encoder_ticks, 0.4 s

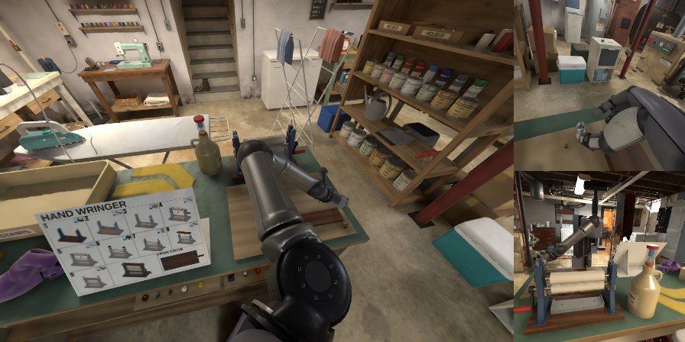R joints 98 35 -54 104 -4 -2 149, 48 -622 62, 1 -57 -82, -100 -3 0, 19, tips 12 17 105, 13 61 106, 5 37 62, -8 34 55. Torso joints 828. Base. Head -56 46. Camera 96 -69 682, 39 -58 -72, -83 -56 0
3160,2446,1437,3229,2004,2021,3742,19,12,17,105,13,61,106,5,37,62,-8,34,55,828,0,0,2048,1413,2567

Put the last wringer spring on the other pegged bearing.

3102,2479,1476,3155,2018,2002,3747,10,12,23,105,13,54,106,5,37,63,-8,33,55,828,0,0,2048,1414,2567
